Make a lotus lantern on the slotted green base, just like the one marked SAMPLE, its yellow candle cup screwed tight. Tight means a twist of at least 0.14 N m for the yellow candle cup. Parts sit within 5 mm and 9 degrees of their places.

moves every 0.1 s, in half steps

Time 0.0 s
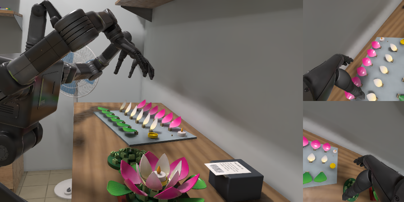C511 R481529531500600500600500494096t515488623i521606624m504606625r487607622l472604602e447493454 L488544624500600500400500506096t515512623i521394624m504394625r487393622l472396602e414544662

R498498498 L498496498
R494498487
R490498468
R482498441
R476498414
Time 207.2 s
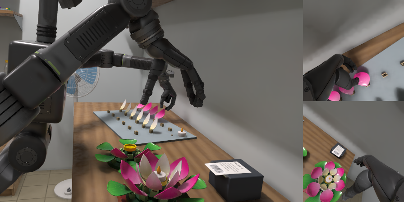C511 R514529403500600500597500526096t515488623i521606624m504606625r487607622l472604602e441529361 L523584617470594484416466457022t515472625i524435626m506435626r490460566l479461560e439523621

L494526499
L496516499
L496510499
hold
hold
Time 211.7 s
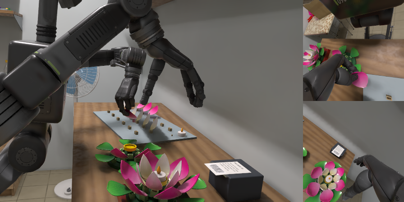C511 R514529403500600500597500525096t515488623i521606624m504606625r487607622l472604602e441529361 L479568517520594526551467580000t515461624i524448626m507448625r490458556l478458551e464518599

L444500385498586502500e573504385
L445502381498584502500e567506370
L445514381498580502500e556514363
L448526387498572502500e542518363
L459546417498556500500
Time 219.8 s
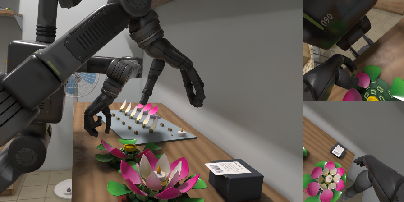C511 R514529402500600500597500526096t515488623i521606624m504606625r487607622l472604602e441529361 L462575484523597507595476519023t515472625i524435625m507434626r490460566l479461559e480526557

L523426594500444498500e477456614
L535452620500434498500e460474640
L544476632502426498500e442484649
L548490632502422498500e427492643
L551494633502418498500e414496631
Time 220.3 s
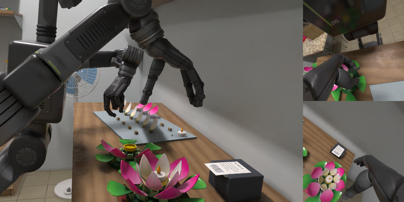C511 R514529403500600500597500526096t515488623i521606624m504606625r487607622l472604602e441529361 L473566516516597520565474572023t515472625i524435625m507434626r490460566l479461559e469520592

L552496631502414498500e404494619
L550498630504410499500
L548496628504410499500
L548498628504410499500
L548498626504410499500
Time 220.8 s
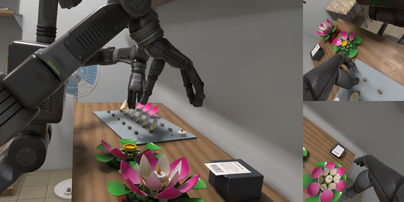C511 R514529403500600500597500526096t515488623i521606624m504606625r487607622l472604602e441529361 L485565549496596528493472596023t515472625i524435625m507434626r490460566l479461559e444519618

L548498626504410499500e421490541
L549498624504412501500
L550496629504410501500
L548498628504410501500
L550498632504410501500
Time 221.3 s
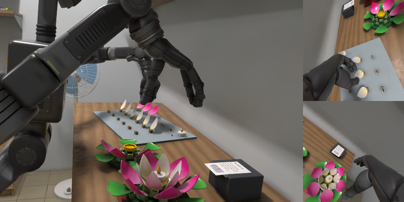C511 R514529403500600500597500526096t515488623i521606624m504606625r487607622l472604602e441529361 L498565582475595518426469559023t515472625i524435625m507434626r490460566l479461559e427519626

L549498634504412503500
L549498638504412503500e496494501
L551498639504414503500e507490497
L551502639504420503500e519492493
L547510634502426502500e528498490
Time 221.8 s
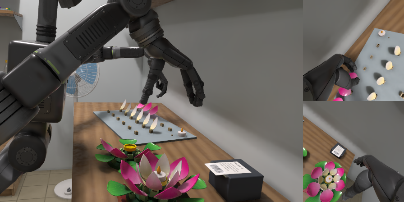C511 R514529403500600500597500526096t515488623i521606624m504606625r487607622l472604602e441529361 L510565617466594496406466491023t515472625i524435625m507434626r490460566l479461559e426517627

L541528623502436502500e536506487
L530546601502446500500e534514489
L518552571502460500500
L505546533502478500500
L501526506
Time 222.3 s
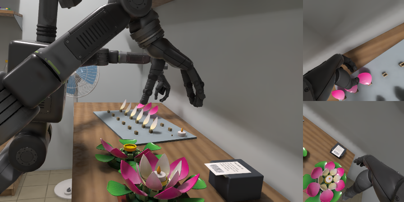C511 R514529403500600500597500526096t515488623i521606624m504606625r487607622l472604602e441529361 L516576636469594484417465458023t515472625i524435625m507434626r490460566l479461559e432521624

L501510496
hold
hold
hold
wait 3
L500498498
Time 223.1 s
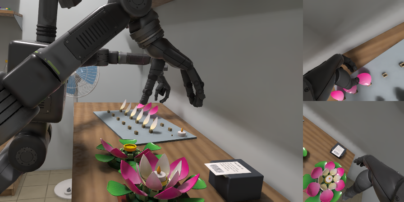C511 R514529403500600500597500526096t515488623i521606624m504606625r487607622l472604602e441529361 L516576635469594485416465458023t515472625i524435625m507434626r490460566l479461559e432521624

hold
hold
hold
L494514499500498500500
L488530498
L488538498
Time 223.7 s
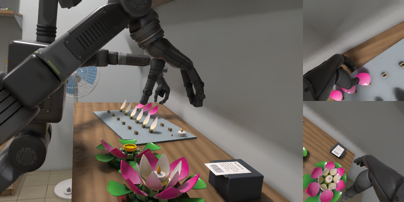C511 R514529403500600500597500526096t515488623i521606624m504606625r487607622l472604602e441529361 L515580634469594485416465457023t515472625i524435625m507434626r490460566l479461559e431522625

L490538499
L492534497
L494526499
L496516499
L498508500
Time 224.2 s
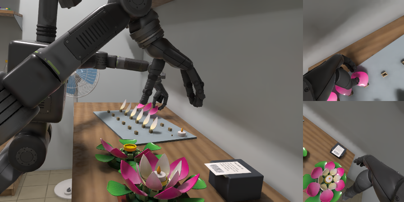C511 R514529403500600500597500526096t515488623i521606624m504606625r487607622l472604602e441529361 L514587634469594485417465457023t515472625i524435625m507434626r490460566l479461559e430525625

L498504500
hold
hold
Lt500495499i500503500m500504499
Lt500493499i500505500m500506499
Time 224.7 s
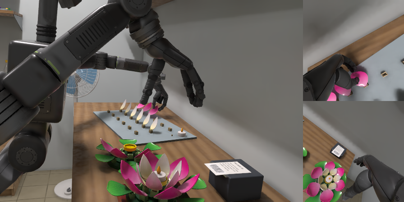C511 R514529403500600500597500526096t515488623i521606624m504606625r487607622l472604602e441529361 L513588634469594485417465457019t515470624i524436625m507436625r490460566l479461559e430526625

Lt500494500i500505500m500506500
Lt500496500i500505500m500505500
Lt500497500i500505500m500505500
Lt500496500i500505500m500505500
Lt500496500i500505500m500505500
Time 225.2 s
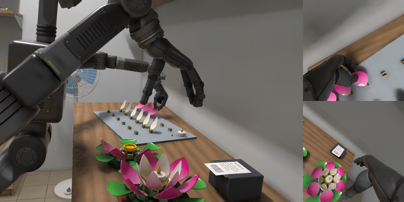C511 R514529403500600500597500526096t515488623i521606624m504606625r487607622l472604602e441529361 L513588634469594485417465457004t515463624i524444626m507445625r490460566l479461559e430526625

Lt500496500i500506500m500505500
Lt500495500i500505500m500504500
L500494500t500499499i500501499m499501499
L498492500t500494498i499502499m499503498r500500499
L498486500t501491496i498503498m499504497r500500497l500500497
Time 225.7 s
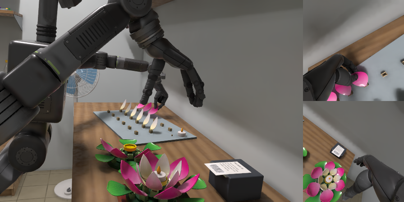C511 R514529403500600500597500526096t515488623i521606624m504606625r487607622l472604602e441529361 L513587634469594485417465457000t515461624i524447626m506447625r490460565l479461559e430525625

L498482500m500504498
L500476500i499504498r500500497
L500476500t501492498r500500497l501499498
L500482500l501499498
Lr500500497l501499498
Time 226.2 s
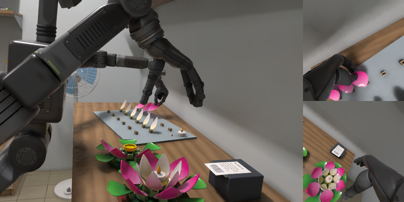C511 R514529403500600500597500526096t515488623i521606624m504606625r487607622l472604602e441529361 L513582634469594485417465457000t515460624i524447625m507447625r490460561l479460555e430524626

Lr500499497l500500498
hold
Lr500499497l500500498
L498492500500502500500
L498476498500508500500
